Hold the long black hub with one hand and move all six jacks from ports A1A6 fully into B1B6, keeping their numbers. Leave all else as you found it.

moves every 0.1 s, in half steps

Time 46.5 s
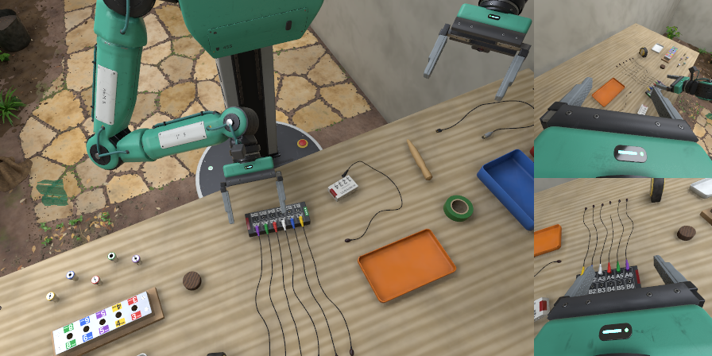C558 R483701349517557420402500480110e387700402 L575626371455547424416506554110e637634491

hold
hold
hold
R498498500500500500460 L490506500500502500460
R498498500500500500460 L479516499500506500460
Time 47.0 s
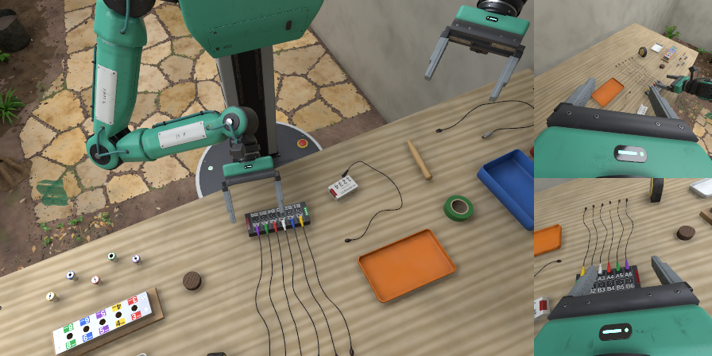C558 R483700349517557420402500480091e386700402 L574627371454547425417506555089e637635490

R498498500500500500460 L464530496502510498460
R496498501500500500460 L451544493502514498460
R496500501500500500460 L440558489502518500460
R496500501500500500464 L431566487504522499461
L427570486503522497500
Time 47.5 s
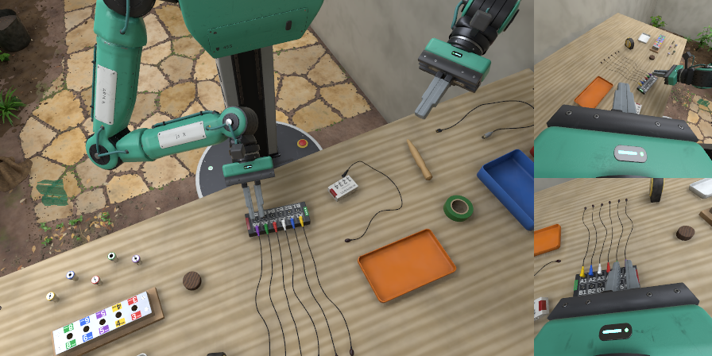C558 R482700349516558420402500480011e386700402 L559643368443550435427506568000e634649479

R496498501 L425570486503522497500
R496498501500500498500 L426570488503522497500
R496498501 L428570488503522497500
L429572487504522499500
R496498501 L429572487504522499500
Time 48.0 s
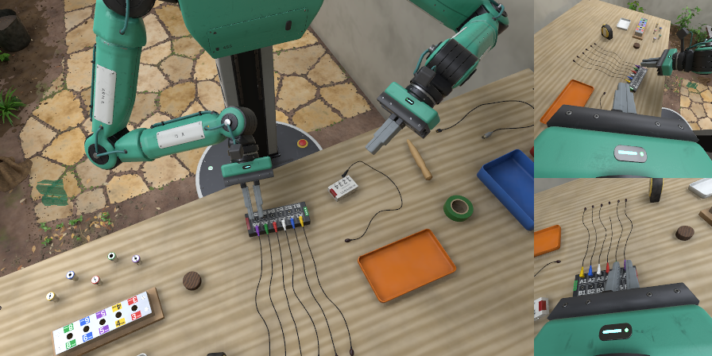C558 R482700349517557420402500480011e386700402 L539663363432553450443504582000e625666465

L428570490503522497500
L430570489503522497500
R497498503 L429570487502522500500
L429570487502522500500
R498498500 L432568489503522497500
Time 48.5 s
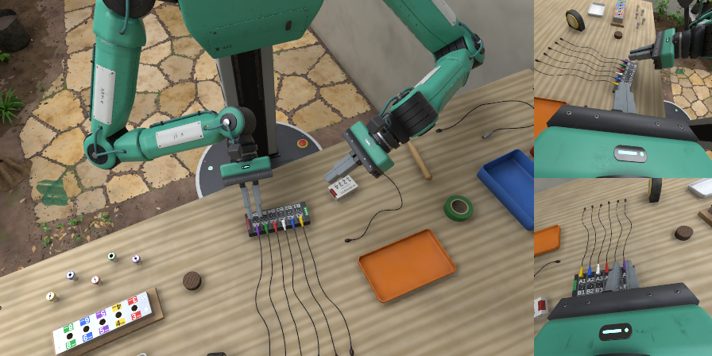C558 R481700349517557420402500480011e385700402 L520684359423555467462502593000e613679452

R498498500 L434566488503520497500
L442560488503518497500
L451550493502516498500
L460540495502512500500
R498498502 L469530497502510500500
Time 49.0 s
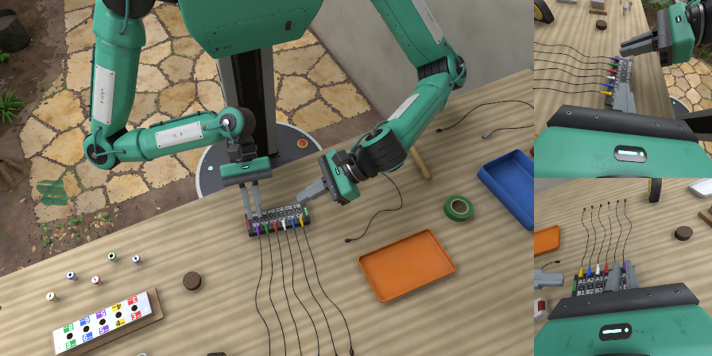C558 R481700348517557420402500480011e385700402 L505698356420557481477500597000e602686442

L479520499
L489510498500504498500
L494504501
L498500500
hold
hold
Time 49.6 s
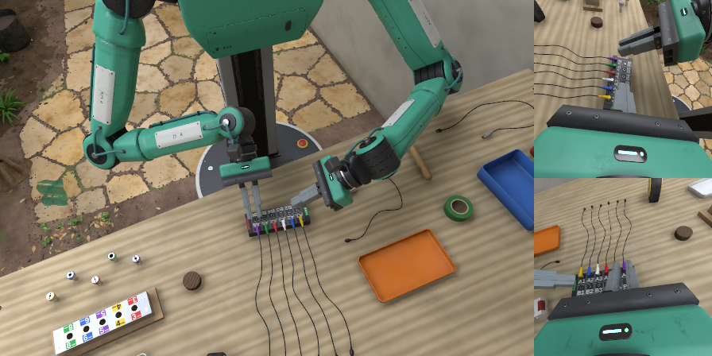C558 R481700348517557420402500480011e385700402 L503701356420558483480500598000e600687440

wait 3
L501498504
hold
L498498502
hold
hold
R500502498 L493506497
R502508491 L487514495
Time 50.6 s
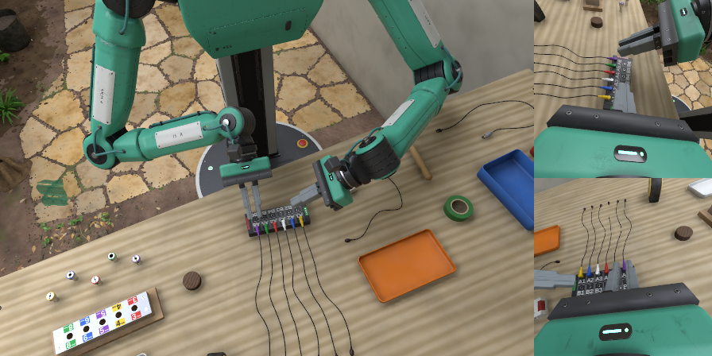C558 R481701348517557420402500480011e385700402 L503701356420558483480500598000e599687440

R503514487 L480522492
R503516487 L480528492
R502512491 L485526495
R501506496 L494522499498498500500
L498522500
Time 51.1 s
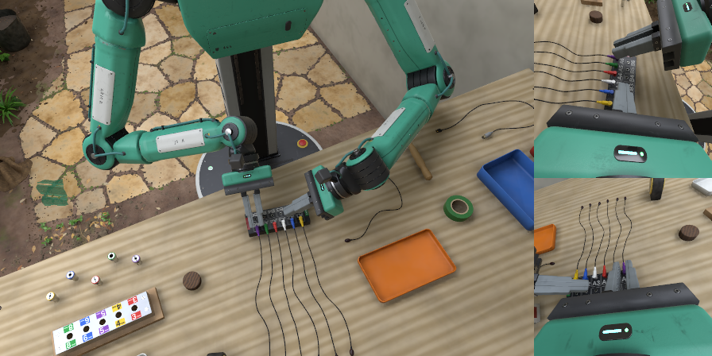C558 R482704345517557420402500480011e385699402 L499709354420557483479501598000e595690439

R500498500 L498522502
L498524502
R500500500 L500528502
R500502500502500500500 L500530502
L501530504
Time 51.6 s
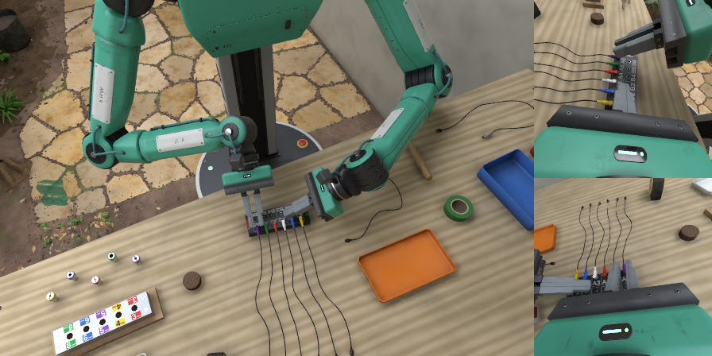C558 R482704345517558420402501480011e385699401 L499709353419555481479502598000e595691440

hold
hold
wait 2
R502498500
hold
hold
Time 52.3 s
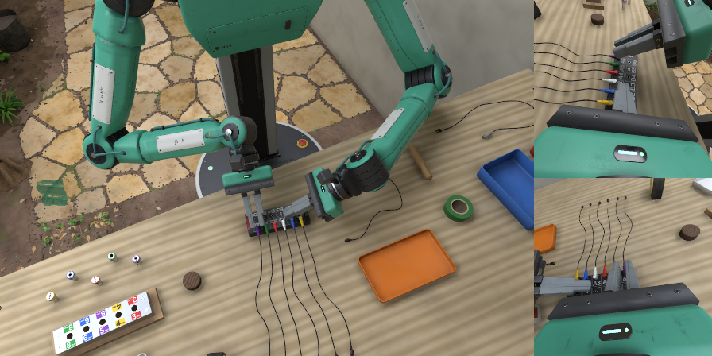C558 R482704345517558420402501480011e385699401 L499709353418554481479502598000e595691440

hold
R502504498
R502510498
R502514498
R500514500
R500510500
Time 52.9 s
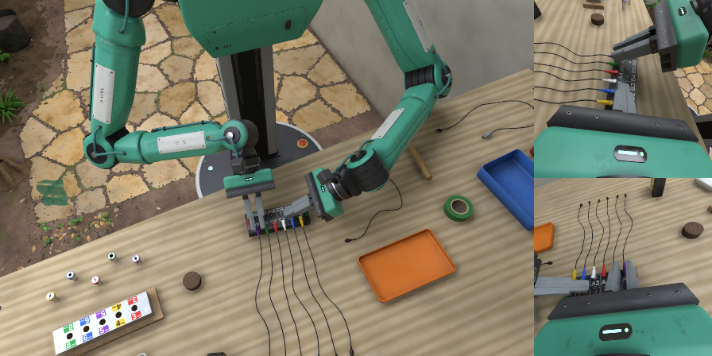C558 R482706344517557420402501480011e385699402 L499709353418554481479502598000e595691440

R500512500
R500512500500498500489
R500510502
hold
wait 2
R502502500502500500500
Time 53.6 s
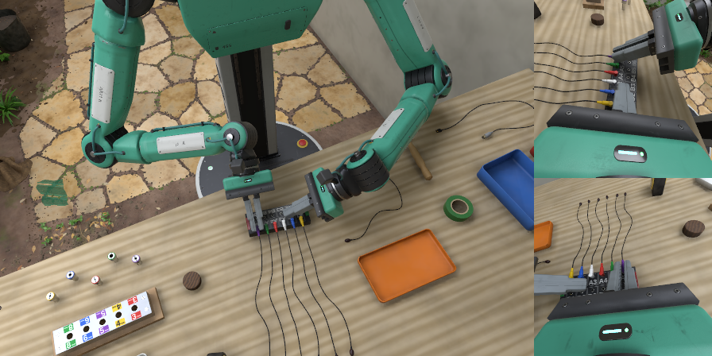C558 R482708344517557420402501480007e384699402 L499709353418554481479502598000e595691440

hold
hold
R502494500
R500486500
R500480500
R500472500
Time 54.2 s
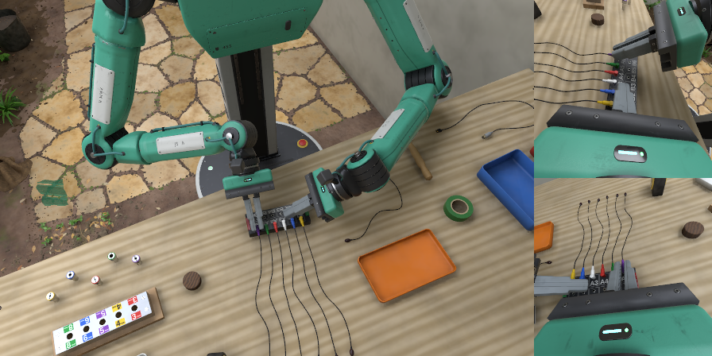C558 R482706344517558420402501479007e384699402 L499709353418554481479502598000e595691440

R500474502
R500486502
R499494504
R496498511
R494500520
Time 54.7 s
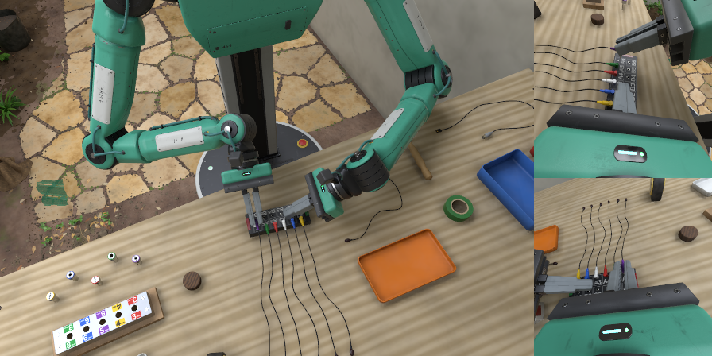C558 R482703346518557420402501479007e385699401 L499709353418554481479502598000e595691440

R495502522
R496504519
R495504515
R496504511
R499504506
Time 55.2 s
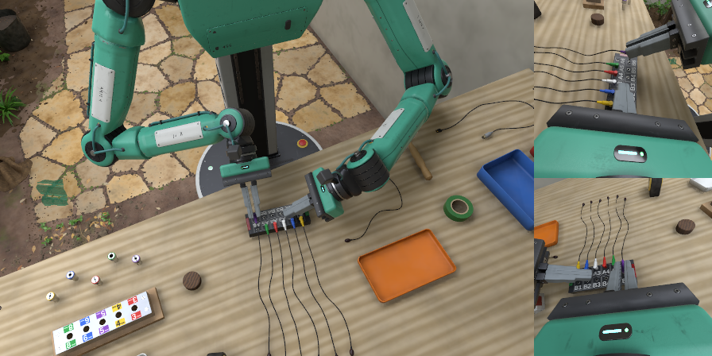C558 R481704351517557420402501479007e383700404 L499709353418555481479502598000e595691440

hold
hold
hold
R500504500
R500510500502500502500
R498514500
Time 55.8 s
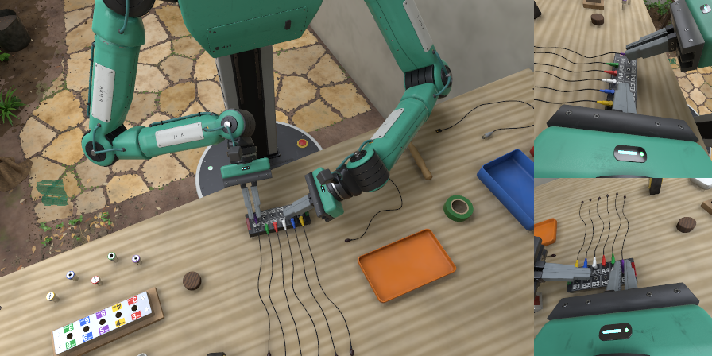C558 R481705351517558420402500480007e383700404 L499709353418555481479502598000e595691440

R500514500
hold
hold
hold
R500510500
R500516500502500500500
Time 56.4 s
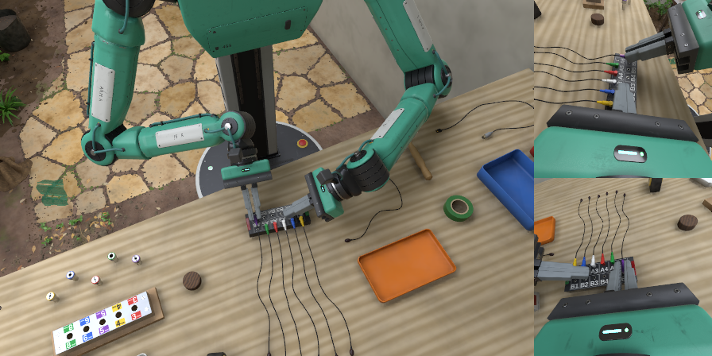C558 R481707351517558420402501479007e383700405 L499709353418555481479502598000e595691440

R500520500
R500524500
hold
R500512500
R500506500
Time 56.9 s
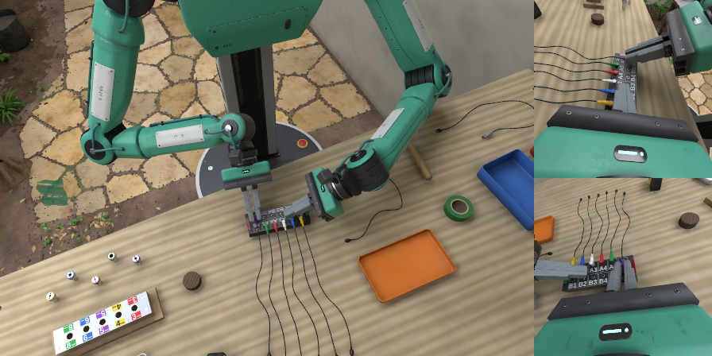C558 R481708351517557420402501480006e382700405 L499709353418555481479502598000e595691440

R500498500
R500498500502500500500
hold
hold
R500496500500500500510
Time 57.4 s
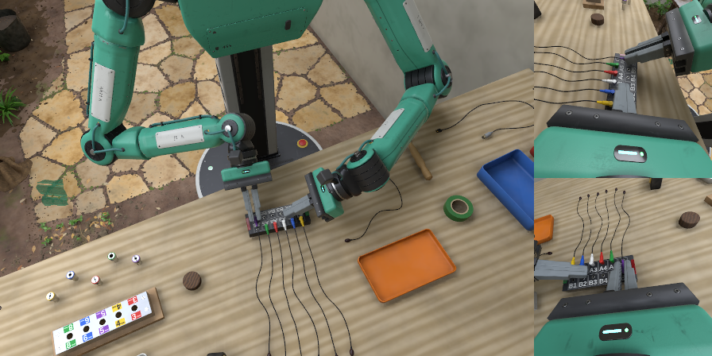C558 R481708351517559421402501480007e383700405 L499709353418555481479502598000e595691440

R500496500498500500505
hold
hold
R500496498502500500500
R500488492502498500500
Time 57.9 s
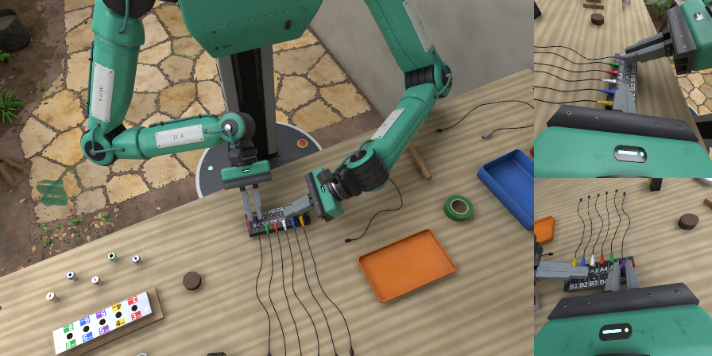C558 R481707350517558421402501479012e383700405 L499709353418555481479502598000e595691440

R503484487
R505484485
R511486485
R522492487
R526500490
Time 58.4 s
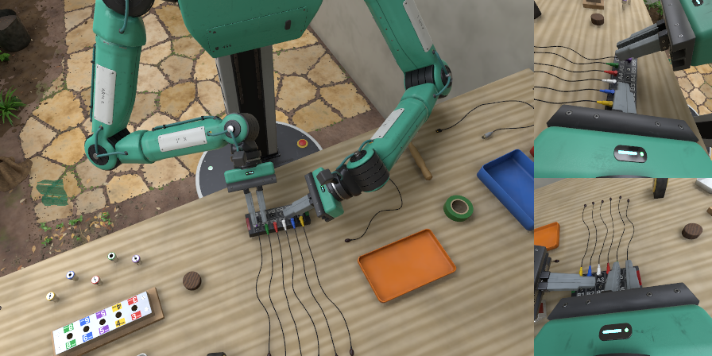C558 R484703346518558421402501479012e386700401 L499709353418555481479502598000e595691440

R523504493
R515510495
R507518496
R502520498
R500516500
